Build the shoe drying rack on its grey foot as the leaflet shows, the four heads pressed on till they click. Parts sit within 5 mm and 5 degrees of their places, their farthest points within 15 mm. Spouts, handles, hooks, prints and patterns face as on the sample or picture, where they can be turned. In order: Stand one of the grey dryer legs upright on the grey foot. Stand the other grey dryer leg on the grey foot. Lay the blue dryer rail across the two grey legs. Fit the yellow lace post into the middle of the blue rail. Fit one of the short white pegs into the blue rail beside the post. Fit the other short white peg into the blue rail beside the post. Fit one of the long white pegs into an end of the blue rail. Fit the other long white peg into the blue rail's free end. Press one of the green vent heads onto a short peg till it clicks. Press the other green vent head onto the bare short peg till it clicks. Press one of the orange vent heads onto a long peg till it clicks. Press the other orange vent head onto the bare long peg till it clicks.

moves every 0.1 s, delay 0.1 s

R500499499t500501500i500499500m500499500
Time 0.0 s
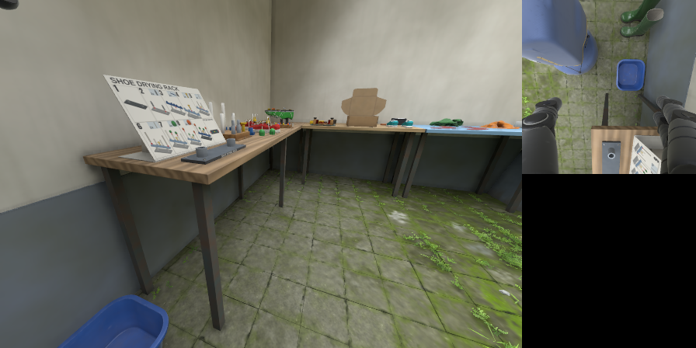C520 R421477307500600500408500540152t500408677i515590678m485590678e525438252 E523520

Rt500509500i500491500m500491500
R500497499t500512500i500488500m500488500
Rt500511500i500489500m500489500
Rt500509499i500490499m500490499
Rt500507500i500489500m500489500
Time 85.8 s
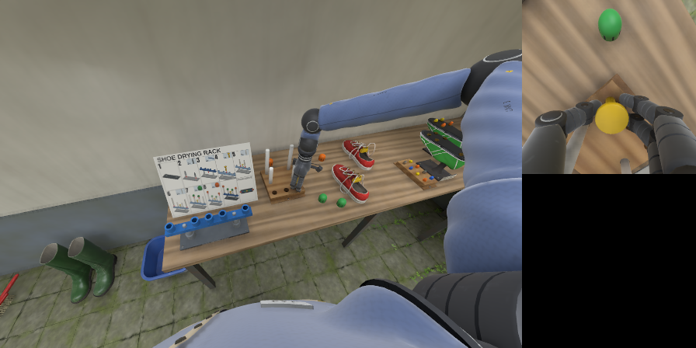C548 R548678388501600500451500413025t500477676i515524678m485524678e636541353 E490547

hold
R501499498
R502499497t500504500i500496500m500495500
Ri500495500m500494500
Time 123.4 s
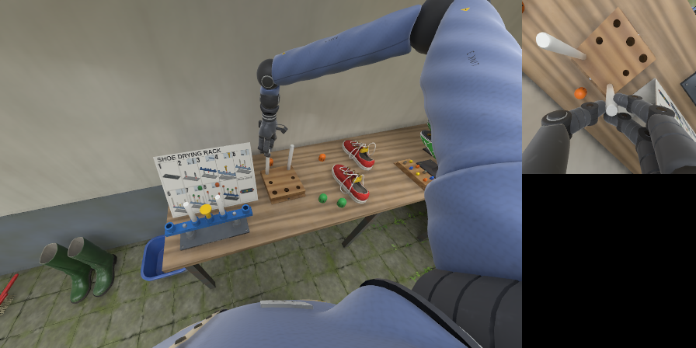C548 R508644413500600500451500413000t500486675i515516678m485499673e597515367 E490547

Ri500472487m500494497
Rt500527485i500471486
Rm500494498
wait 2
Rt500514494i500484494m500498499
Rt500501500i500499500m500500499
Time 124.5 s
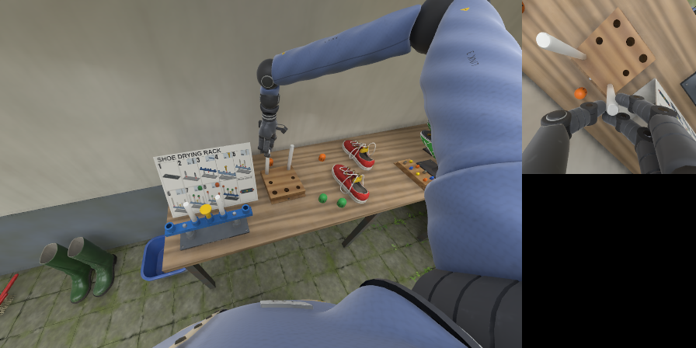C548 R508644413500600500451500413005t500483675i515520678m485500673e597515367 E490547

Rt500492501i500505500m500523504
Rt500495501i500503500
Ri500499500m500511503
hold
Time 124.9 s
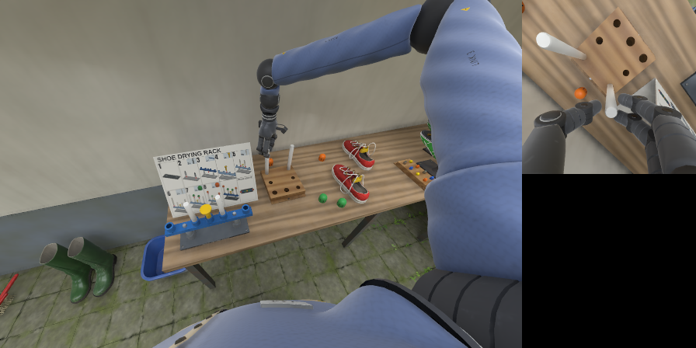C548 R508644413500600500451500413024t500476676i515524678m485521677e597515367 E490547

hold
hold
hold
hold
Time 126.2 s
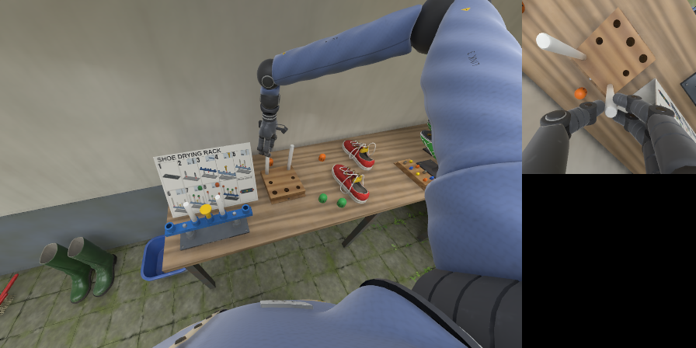C548 R508644413500600500451500413010t500483676i515515678m485515678e597515367 E490547

Rt500523489i500483492m500482492
Rt500531484i500478489m500476489
hold
R499498499i500479490m500476489
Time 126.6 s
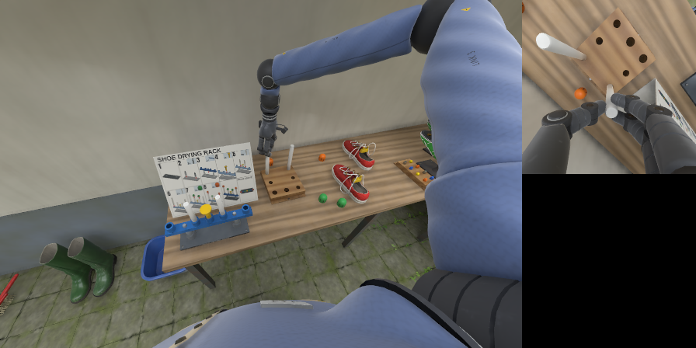C548 R508644413500600500451500413004t500486675i515512677m485514677e597515367 E490547

hold
hold
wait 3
R499488499
R499476499
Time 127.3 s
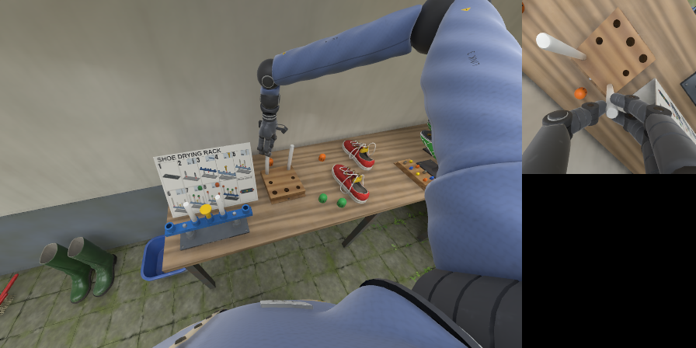C548 R508643413500600500451500413004t500486675i515511677m485514677e598514367 E490547

R499462498
R498454497e501476491
R496448496t500531482i500477488m500473487e498472490
R494446493t500534478i500474486m500469484e497472490
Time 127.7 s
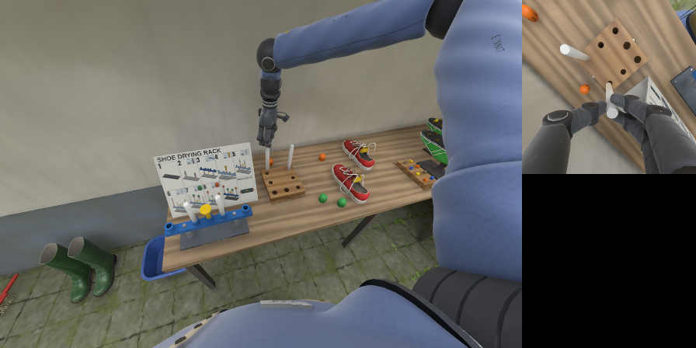C548 R508624413500600500451500413004t500486675i515511677m485514677e599504363 E490547

R490445490t500538475i500471484m500467482e496473490
R487447488t500537476e492471489
R482449484499500500500m500466482e485461485
R479452480e483461484
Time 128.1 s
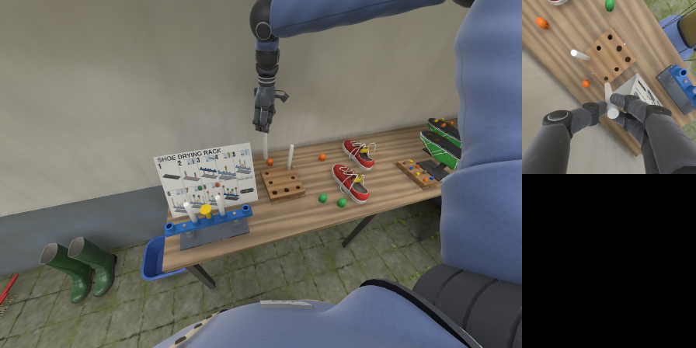C548 R503602408500600500451500413003t500487674i515511676m485514677e596489357 E490547

R474456475e482468487
R470462471e478467485
R466468468e476470486
R464473466499500500500e478480491
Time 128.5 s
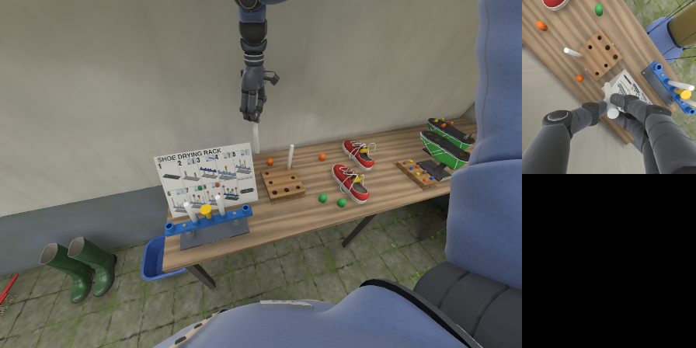C548 R491586397500600500451500413003t500487674i515511676m485514677e587474350 E490547

R462480464e479489497
R461485463e478492500
R460490462e477495502
R460494460499500501500e475497503
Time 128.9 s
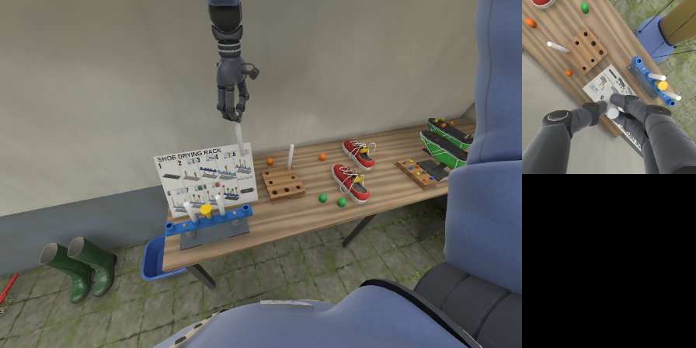C548 R475579382500600500451500413003t500487674i515511676m485514677e577469349 E490547

R459498460e474499504
R459500461e471501505
R460504461e469503505
R460506462498500501500e468505506
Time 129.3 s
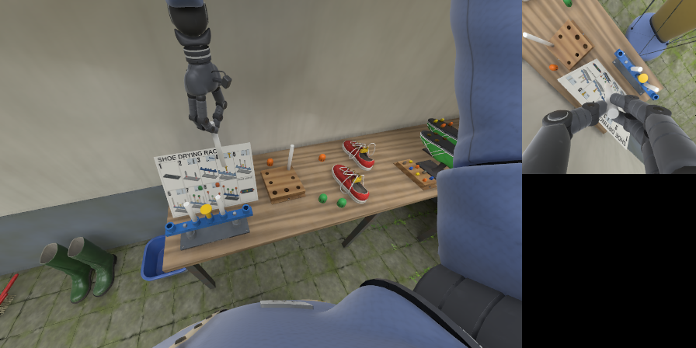C548 R458580365500600499451499413003t500487674i515511676m485514677e564468350 E490547

R460509462e467507506
R460511462
R461514462
R462514462
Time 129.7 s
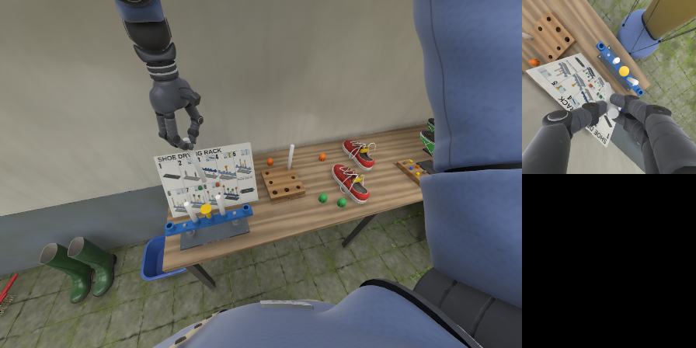C548 R441585350499600498451498413003t500487674i515511676m485514677e548470351 E490547

R462517463e461511504
R462519463e459512503
R462522464499499501500e459514503
R464524466e460517503
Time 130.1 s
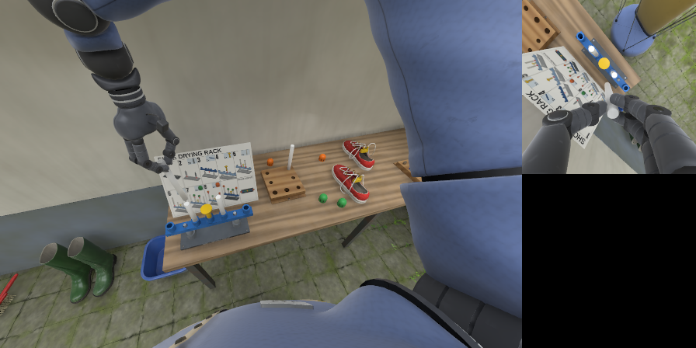C548 R425594334499600498451497413003t500487674i515511676m485514677e530475352 E490547

R469525470e463519502
R474525474e468519502
R482522481e477516503
R490517489e487513504
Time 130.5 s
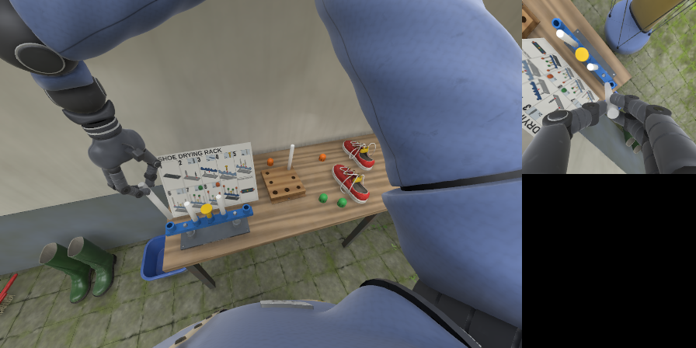C548 R414604324499600497451497413003t500487674i515511676m485514677e515481352 E490547

R496509495e496509505
R499503498t500536477i500472485m500465481e500504503
hold
hold
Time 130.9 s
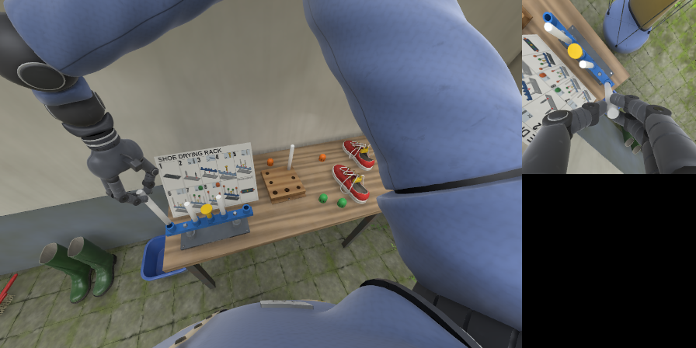C548 R413607323498600497451497413003t500487674i515511676m485514677e514483353 E490547

R501505500499500502500
R502511501498500503500
R502512501
R501510501
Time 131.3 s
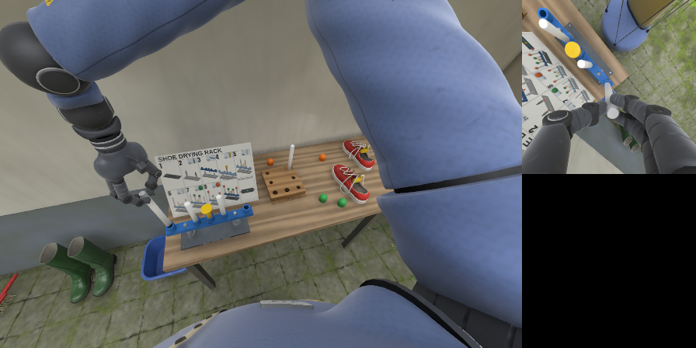C548 R414611323496600495451494413003t500487674i515511676m485514677e516487356 E490547

R499509499
R499508498
R499505498
hold
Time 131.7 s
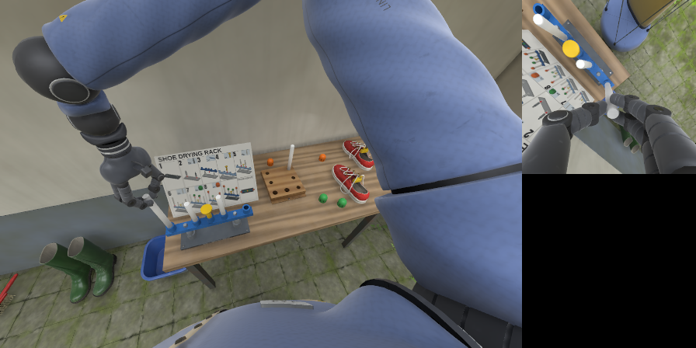C548 R414614323496600495451494413003t500487674i515510676m485514677e515489357 E490547

R500502499
hold
R500502499
R501508500499500501500
